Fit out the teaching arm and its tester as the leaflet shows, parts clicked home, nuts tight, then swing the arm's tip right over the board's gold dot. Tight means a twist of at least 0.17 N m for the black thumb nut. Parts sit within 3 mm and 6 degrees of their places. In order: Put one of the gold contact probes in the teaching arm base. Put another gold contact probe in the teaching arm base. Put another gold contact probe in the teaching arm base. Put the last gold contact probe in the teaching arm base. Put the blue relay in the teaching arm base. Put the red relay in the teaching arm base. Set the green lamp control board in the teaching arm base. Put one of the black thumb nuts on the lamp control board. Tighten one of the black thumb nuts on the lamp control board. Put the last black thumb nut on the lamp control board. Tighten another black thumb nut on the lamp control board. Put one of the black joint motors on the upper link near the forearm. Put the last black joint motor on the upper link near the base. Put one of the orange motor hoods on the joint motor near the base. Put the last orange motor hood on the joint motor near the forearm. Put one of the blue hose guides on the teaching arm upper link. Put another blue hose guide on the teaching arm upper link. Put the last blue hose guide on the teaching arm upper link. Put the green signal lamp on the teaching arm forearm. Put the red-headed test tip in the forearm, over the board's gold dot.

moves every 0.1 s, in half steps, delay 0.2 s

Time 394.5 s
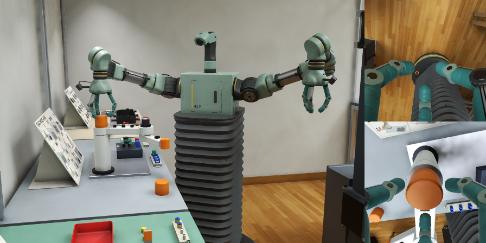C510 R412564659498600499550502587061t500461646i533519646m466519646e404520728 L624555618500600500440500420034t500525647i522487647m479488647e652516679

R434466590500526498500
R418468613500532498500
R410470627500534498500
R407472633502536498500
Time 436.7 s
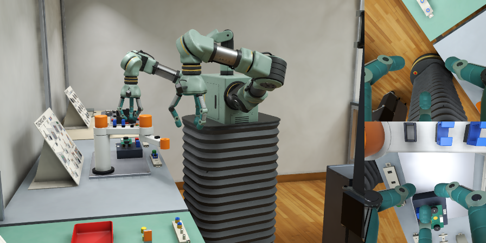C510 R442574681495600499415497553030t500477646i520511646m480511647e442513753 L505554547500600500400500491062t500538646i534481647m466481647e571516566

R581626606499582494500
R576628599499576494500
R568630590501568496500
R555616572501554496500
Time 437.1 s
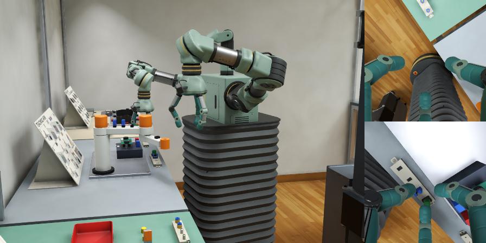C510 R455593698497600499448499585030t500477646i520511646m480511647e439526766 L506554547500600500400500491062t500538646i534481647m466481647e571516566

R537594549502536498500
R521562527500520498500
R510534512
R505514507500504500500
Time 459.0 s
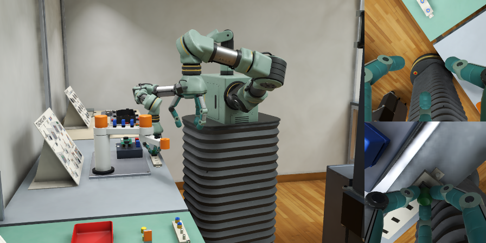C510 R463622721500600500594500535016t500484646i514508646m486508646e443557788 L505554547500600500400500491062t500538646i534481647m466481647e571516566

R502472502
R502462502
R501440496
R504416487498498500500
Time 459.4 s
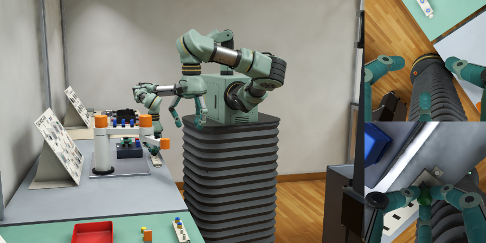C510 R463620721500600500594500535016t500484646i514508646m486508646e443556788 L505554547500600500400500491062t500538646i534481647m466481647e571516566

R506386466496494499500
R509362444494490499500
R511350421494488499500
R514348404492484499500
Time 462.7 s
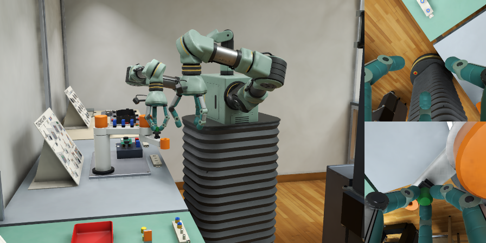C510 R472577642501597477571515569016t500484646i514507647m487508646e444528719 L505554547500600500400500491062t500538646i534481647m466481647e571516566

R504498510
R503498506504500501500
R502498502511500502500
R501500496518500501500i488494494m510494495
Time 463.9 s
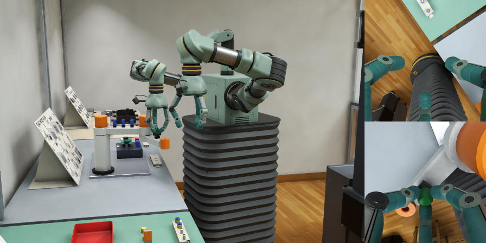C510 R472578640500600500571500571016t500484646i514508647m486508646e451522708 L506555547500600500400500491062t500538646i534481647m466481647e571516566

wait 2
R500506502
R502514502
R502520502
R501520504
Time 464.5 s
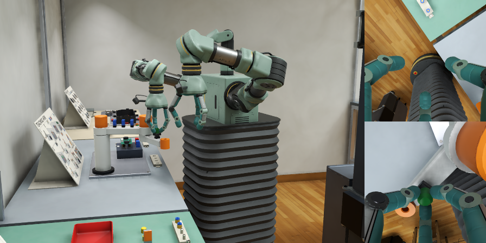C510 R472578640500600500571500571016t500484646i514508647m486508646e451522708 L505554547500600500400500491062t500538646i534481647m466481647e571516566

R501520504
hold
R500510502
R500504502
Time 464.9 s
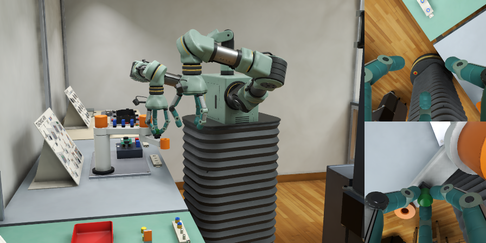C510 R472580640500600499571501571015t500484646i513508646m486508646e451523708 L506554547500600500400500491062t500538646i534481647m466481647e571516566

R500496502
R500492502
R501492504
R501492504
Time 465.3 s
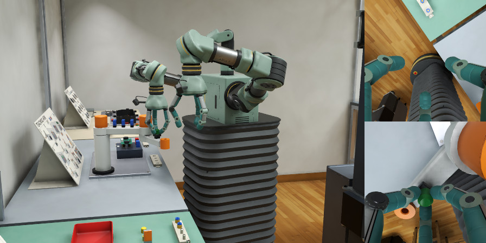C510 R472579640500600500571500571016t500485646i514508646m486509646e451523708 L505554547500600500400500491062t500538646i534481647m466481647e570516566

Rt500507497m511493494
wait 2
Rt500504498i494496497m506496497
Rt500501500i500501500m501500500
Rt500499500i501501500m499501500
Rt500497500i502501500m498501500
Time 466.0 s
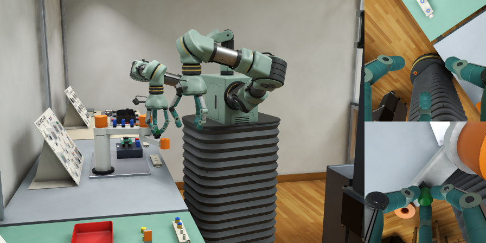C510 R472579640500600500571500571017t500484646i514508647m486509647e451522708 L506554547500600500400500491062t500538646i534481647m466481647e571516566

R503498504t500496499i503501499m497502499
Rt500495500i505502500m496502500
Ri504502500m497502500
Rm498501500
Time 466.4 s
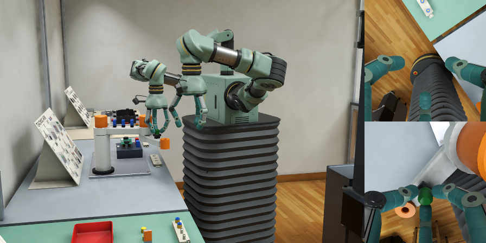C510 R472579640500600500571500571023t500480646i516510647m483511647e451522708 L505554547500600500400500491062t500538646i534481647m466481647e571516566

Rt500499500
hold
R500494502
R500488502
R500476502
R503464504
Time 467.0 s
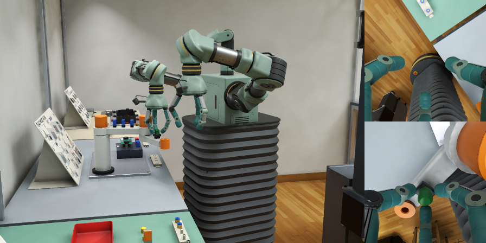C510 R472579640500600500571500571029t500477646i520511647m480512647e451522708 L505554547500600500400500491062t500538646i534481647m466481647e571516566

R501446506t500498500i502501500m498501500
R496426513500502500500
R483408533500510500500t500498500
R466398563500518500500m499500500
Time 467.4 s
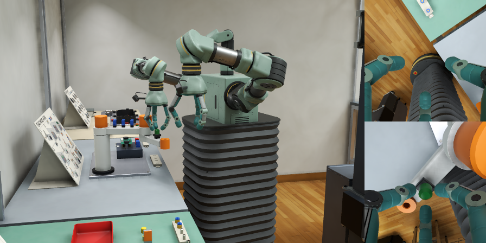C510 R472574640500600500571500571030t500477646i520512647m480512647e452519708 L505554547500600500400500491062t500538646i534481647m466481647e571516566

R447406594500530500500
R432428623500538500500e465468617
R421454641500544500500
R414478651500546500500
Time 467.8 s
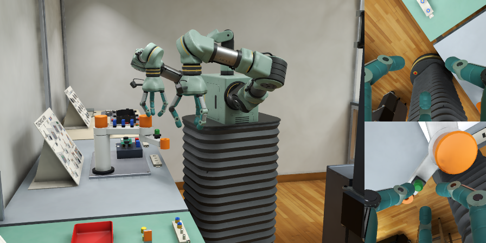C510 R468560647500600500576500565034t500475646i522512647m478513647e452509716 L506554547500600500400500491062t500538646i534481647m466481647e571516566

R412496653500548500500
R414510652500548500500
R414520652502548500500
R414528652502548500500
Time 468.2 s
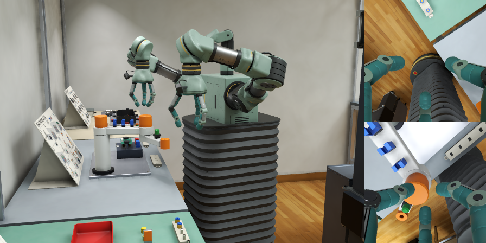C510 R454555670500600499589501545034t500475646i522512647m478513647e445508739 L505554547500600500400500491062t500538646i534481647m466481647e571516566

R414534652502548500500
R414538652500548500500
R416542652500548500500
R416544650500546500500
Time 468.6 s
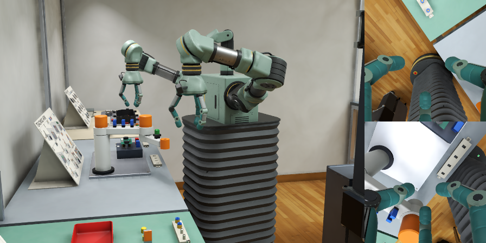C510 R441559693500600499598500520034t500475646i522512647m478513647e443513763 L506554547500600500400500491062t500538646i534481647m466481647e571516566

R416548648500546500500
R416550648502546500500
R416554648502546500500
R417556646502546500500
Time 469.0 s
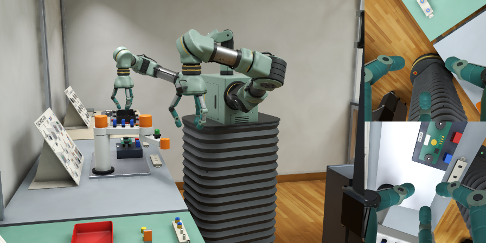C510 R427566716500600499600500494034t500475646i522512647m478513647e446519784 L505554547500600500400500491062t500538646i534481647m466481647e571516566

R417558646500546502500
R417558646500546502500
R419560646500546502500
R419562646502546502500
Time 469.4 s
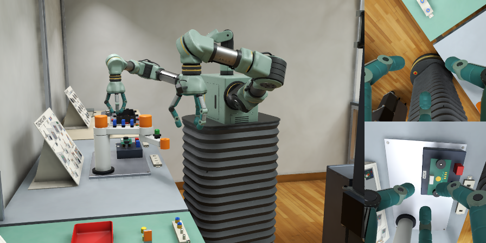C510 R414575739500600499595499470034t500475646i522512647m478513647e451526798 L505554547500600500400500491062t500538646i534481647m466481647e571516566

R419564644502546500500
R419566644502544500500
R422568639500544502500
R427566632500540502500
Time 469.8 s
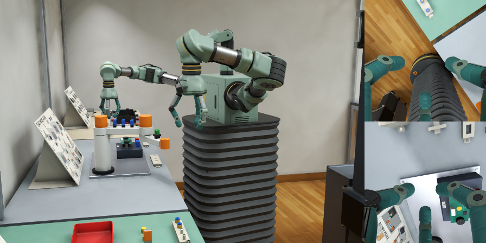C510 R400585761500600499585500447034t500475646i522512647m478513647e455533807 L505554547500600500400500491062t500538646i534481647m466481647e571516566

R438558612500536502500
R453546583500526502500
R470532552502518502500
R486516527
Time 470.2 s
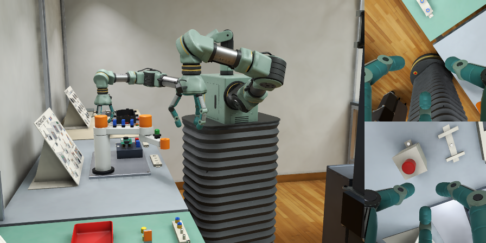C510 R388595782501600499571499429034t500475646i522512647m478513647e454538808 L505554547500600500400500491062t500538646i534481647m466481647e571516566

hold
hold
hold
hold
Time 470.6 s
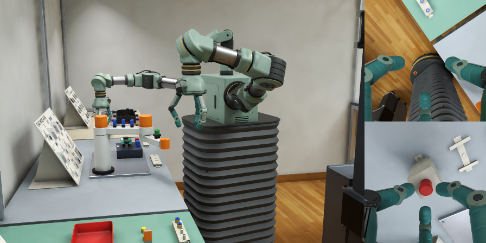C510 R384600789500600500565500424034t500475646i522512647m478513647e453540806 L505554547500600500400500491062t500538646i534481647m466481647e571516566

hold
hold
hold
R504496497
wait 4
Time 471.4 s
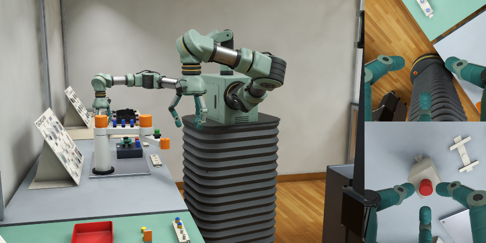C510 R385600788500600500565500424034t500475646i522512647m478513647e453540806 L505554547500600500400500491062t500538646i534481647m466481647e571516566

R502510502t500501500i497498499m503498499
R504524499t500506498i491495496m509495496
R504534499t500502500i496498499m503498499
R504536499t500506498i492495497m508495497
R502526502t500498501i504502502m496502502
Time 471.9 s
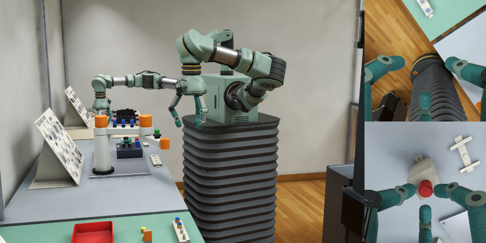C510 R385602788500600500565500424024t500478645i517510645m483510645e453541806 L505554547500600500400500491062t500538646i534481647m466481647e571516566

hold
Ri506504502
Rt500503501i498499501m502499501
hold
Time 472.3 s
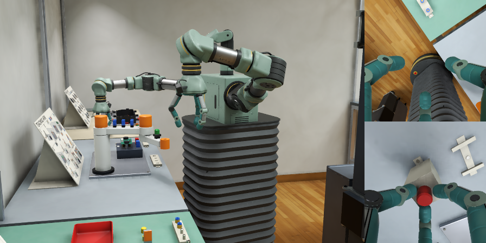C510 R385606788500600500565500424027t500478646i518511646m481511646e453543806 L505554547500600500400500491062t500538646i534481647m466481647e571516566

Rt500505500m504498500
Rt500506500i495497500m505497500
Rt500505500i495497500
Rt500501500i499499500m501500500
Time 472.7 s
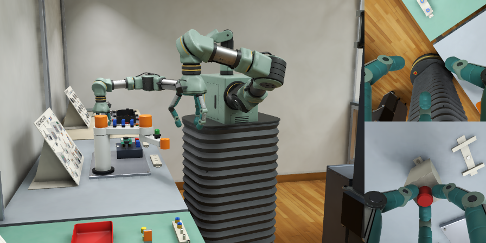C510 R385606788500600500565500424021t500482647i516509647m484509647e453544807 L505554547500600500400500491062t500538646i534481647m466481647e571516566

Rt500508496i490494495m510495495
Rt500515492i482489488m518489488
Rt500520489i476486483m524486483
hold
Rm522487485
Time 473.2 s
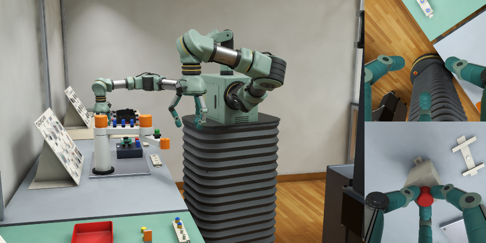C510 R385606788500600500565500424017t500484647i514508647m486508646e453544807 L505554547500600500400500491062t500538646i534481647m466481647e571516566

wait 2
R502480500
R502462500
R502434500
R504412499
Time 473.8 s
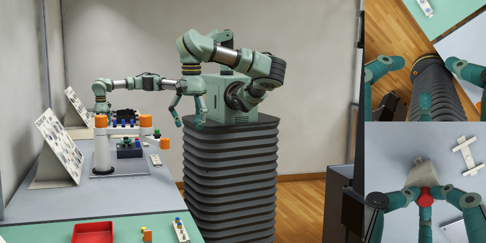C510 R385606788500600500565500424015t500484646i514508646m487508646e453543807 L505554547500600500400500491062t500538646i534481647m466481647e571516566

R504386499
R508376499500498500500
R523392492500496500500
R546424482500490500500
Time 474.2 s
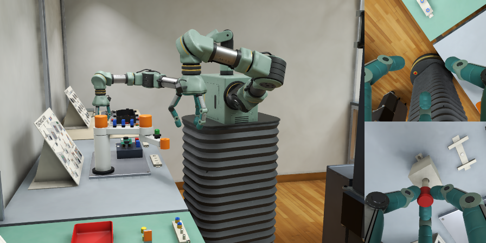C510 R385594789500600500565500424015t500484646i514508646m487508646e453538806 L505554547500600500400500491062t500538646i534481647m466481647e571516566

R579448454500482500500
R605460425500474500500
R622464396500466500500
R628464379500462498500
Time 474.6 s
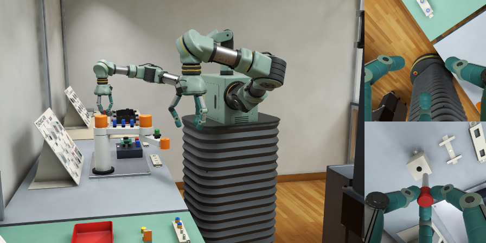C510 R390580786499600500568501427015t500484646i514508646m487508646e457531809 L505554547500600500400500491062t500538646i534481647m466481647e571516566

R626466367500460498500
R623466362500458498500
R618468356498458498500
R615468355498458498500
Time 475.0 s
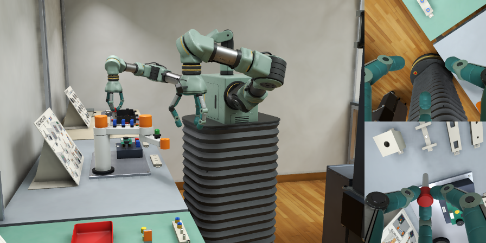C510 R408575768499600500581501441015t500484646i514508646m487508646e461530814 L506554547500600500400500491062t500538646i534481647m466481647e571516566

R613470351498458498500
R610470349500458498500e449462413
R608470348500456498500e443462394
R606470346500456498500e443460378
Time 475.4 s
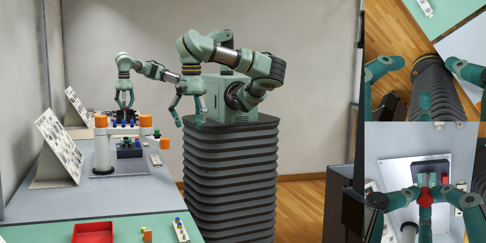C510 R426570746499600500592501460015t500484646i514508646m487508646e457527808 L505554547500600500400500491062t500538646i534481647m466481647e571516566

R603470344498456498500
R599470343498458498500
R597470342498458498500
R597470340498458498500
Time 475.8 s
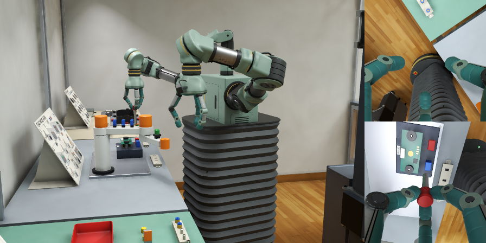C510 R442566722499600501599501483015t500484646i514508646m487508646e448521790 L505554547500600500400500491062t500538646i534481647m466481647e571516566

R594472338500458498500
R592472338500458498500
R588472339498458498500
R584472338498458498500
